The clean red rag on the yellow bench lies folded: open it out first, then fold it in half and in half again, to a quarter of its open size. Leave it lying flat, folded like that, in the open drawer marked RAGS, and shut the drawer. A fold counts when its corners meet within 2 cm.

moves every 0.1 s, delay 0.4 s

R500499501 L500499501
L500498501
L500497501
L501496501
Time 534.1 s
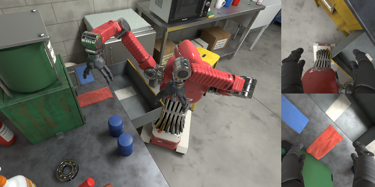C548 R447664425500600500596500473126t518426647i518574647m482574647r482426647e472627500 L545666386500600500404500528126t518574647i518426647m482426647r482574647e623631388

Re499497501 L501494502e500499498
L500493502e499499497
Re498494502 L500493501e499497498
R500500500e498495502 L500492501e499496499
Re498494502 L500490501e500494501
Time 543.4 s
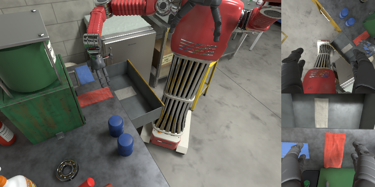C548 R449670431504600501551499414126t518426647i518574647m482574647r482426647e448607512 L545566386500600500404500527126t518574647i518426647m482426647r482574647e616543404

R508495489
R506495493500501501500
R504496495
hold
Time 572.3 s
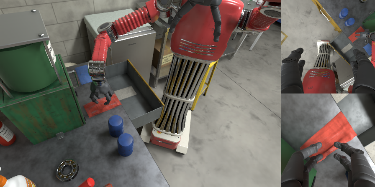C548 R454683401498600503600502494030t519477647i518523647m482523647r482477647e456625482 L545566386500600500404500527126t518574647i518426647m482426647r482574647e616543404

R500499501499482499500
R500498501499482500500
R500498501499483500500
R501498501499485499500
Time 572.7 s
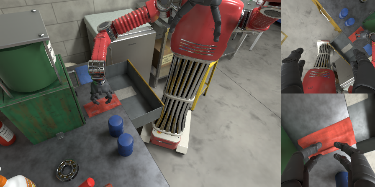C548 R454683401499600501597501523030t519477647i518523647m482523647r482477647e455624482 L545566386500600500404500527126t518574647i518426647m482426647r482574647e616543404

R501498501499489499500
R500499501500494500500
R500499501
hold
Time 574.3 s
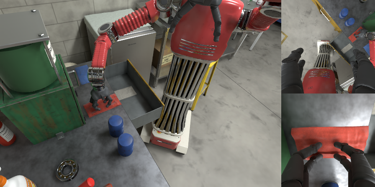C548 R452694399500600500586500551030t519477647i518523647m482523647r482477647e457627481 L545566386500600500404500527126t518574647i518426647m482426647r482574647e616543404

R501499500
R501500500
R500501501
R500501501
R500501501
hold
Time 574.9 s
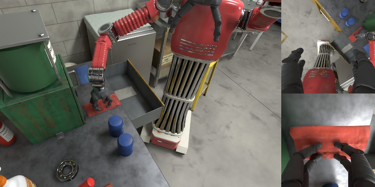C548 R453694399500600500586500551030t519477647i518523647m482523647r482477647e457627481 L545566386500600500404500527126t518574647i518426647m482426647r482574647e616543404

hold
Rt500504500i500496500m500496500r500503500
Rt500505500i500495500m500495500r500505500
Rt500505500i500495500m500495500
Rt500505500i500495500m500495500r500505500
Rt500505500i500495500m500495500r500505500
Rt500505500i500495500m500495500
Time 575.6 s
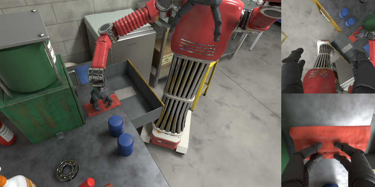C548 R453694399500600500586500551026t519479647i518521647m482521647r482478646e457627481 L545566386500600500404500527126t518574647i518426647m482426647r482574647e616543404

Rt500505500i500495500m500496500r500504500
Rt500505500i500495500m500496500r500504500
Rt500505500i500495500m500496500r500504500
Rt500505500i500495500m500496500r500504500
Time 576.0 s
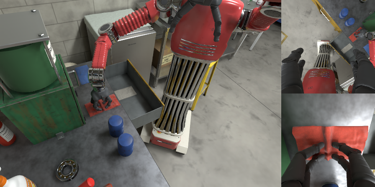C548 R453694399500600500586500551014t519485647i518516647m482515646r482484646e457627481 L545566386500600500404500527126t518574647i518426647m482426647r482574647e616543404

Rt500505500i500495500m500496500r500504500
Rt500506500i500495500m500496501r500504501
Rt500504499i500496499m500495500r500504500
Rt500501499i500498499m500494500r500506500
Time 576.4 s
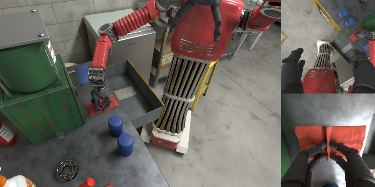C548 R452694399500600500586500551003t519491647i518510647m482510646r482489646e457627481 L545566386500600500404500527126t518574647i518426647m482426647r482574647e616543404

Rm500493499r500507499
Rt500503498i500496498m500496498r500503498
Rt500515493i500479490m500479489r500520489
Rt500526485i500464477m500464476r500536476
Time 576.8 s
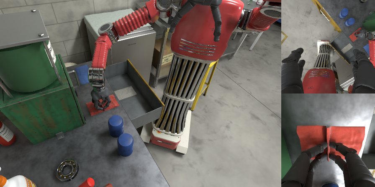C548 R452694399500600500586500551002t519493648i518510648m482509648r482491648e457627481 L545566386500600500404500527126t518574647i518426647m482426647r482574647e616543404

Rt500534477i500454465m500455464r500545465
hold
hold
hold
R500496501
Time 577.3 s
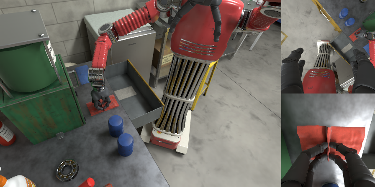C548 R453694399500600500586500551000t519494647i518510647m482508647r482492647e457627481 L545566386500600500404500527126t518574647i518426647m482426647r482574647e616543404

R500488501
R500476500
R500467501
R501463501
R502463502
R508468505501496499500
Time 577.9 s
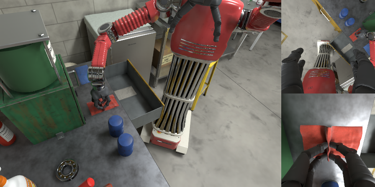C548 R452689399500600500586500551000t519495647i518510647m482508647r482492647e456625481 L545566386500600500404500527126t518574647i518426647m482426647r482574647e616543404

R515474509501492499500
R524481514500488500500
R531488517499484500500
R532495518499482499500
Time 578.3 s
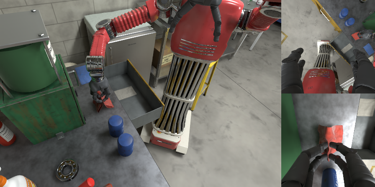C548 R454674400500600500584500553000t519495647i518510647m482508647r482492647e454620482 L545566386500600500404500527126t518574647i518426647m482426647r482574647e616543404

R530500515499482499500
R528501514499483499500
R528502514498482498500
R527502513498482499500
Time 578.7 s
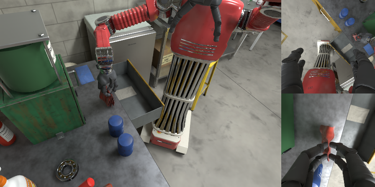C548 R466669407500600499570501571000t519495647i518510647m482508647r482492647e452618488 L545566386500600500404500527126t518574647i518426647m482426647r482574647e616543404

R528502513498482499500
R528502513498482499500
R528502513498482499500
R527502513498483500500
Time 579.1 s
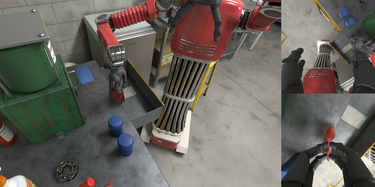C548 R479670412501600497548502587000t519495647i518510647m482508647r482492647e451618492 L545566386500600500404500527126t518574647i518426647m482426647r482574647e616543404

R527502513497482500500
R526504512496482499500
R523508511495483498500
R518513507492485497500
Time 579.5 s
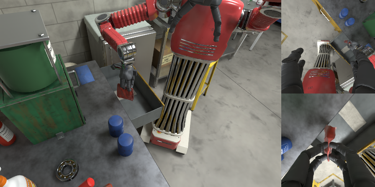C548 R491672417503600494523505597000t519494647i518510647m482507647r482492647e451619493 L545566386500600500404500527126t518574647i518426647m482426647r482574647e616543404

R515517504490486497500
R513520503489487497500
R513520503488487497500
R512521503488487497500
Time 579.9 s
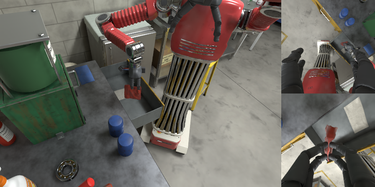C548 R502676421508599486498514599000t520494647i518510647m482507647r482492647e451619497 L545566386500600500404500527126t518574647i518426647m482426647r482574647e616543404

R512521502488487498500
R510522502486488498500
R507524502485490497500m500456465
R503528502485493496500
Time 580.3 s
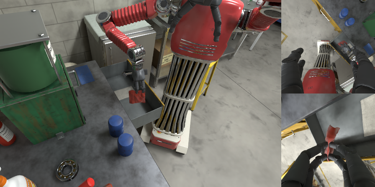C548 R507685422516595472479531593000t520494647i518510647m482507647r482492647e451619505 L545566386500600500404500527126t518574647i518426647m482426647r482574647e616543404

R501531502484494495500
R500532502484495495500
R500529502484496495500
R500522502488497496500
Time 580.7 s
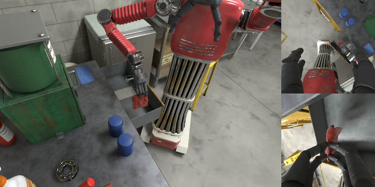C548 R511697421525586455467551580000t520494647i518510647m482507647r482491647e452620512 L545566386500600500404500527126t518574647i518426647m482426647r482574647e616543404

R500513502492498498500
R500506501496499499500
hold
hold
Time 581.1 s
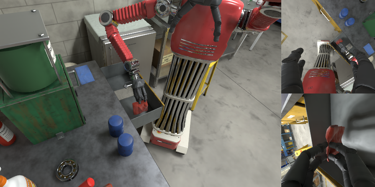C548 R511709422533573440466569564000t520494647i518510647m482507646r482491647e454624517 L545566386500600500404500527126t518574647i518426647m482426647r482574647e616543404

hold
hold
R500504500499500500500
R500511501
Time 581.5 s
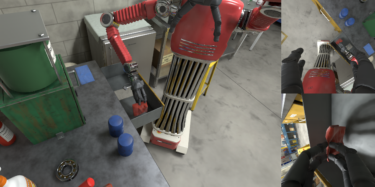C548 R511711422535570438466571562000t520494647i518510647m482507646r482491647e455625518 L545566386500600500404500527126t518574647i518426647m482426647r482574647e616543404

R499517503e507514504
R497521506e509516506
R494520511502500501500e507510507
R492517515503500502500e504504507
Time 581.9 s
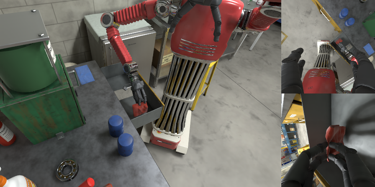C548 R511714422535570437466572561000t520494647i518510647m482507646r482491647e455627518 L545566386500600500404500527126t518574647i518426647m482426647r482574647e616543404

R490515518504500503500e502501508
R489514519505500503500e501500508
R489512520506500504500e501498508
R489510520506500504500e499495506
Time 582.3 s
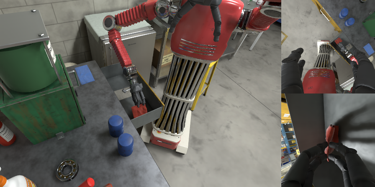C548 R509722426534572439465570563000t520494647i518510647m482507646r482491647e458631521 L545566386500600500404500527126t518574647i518426647m482426647r482574647e616542404

R488510521507500504500
R488510521507500504500
R488509521507500504500
R488509521507500504500
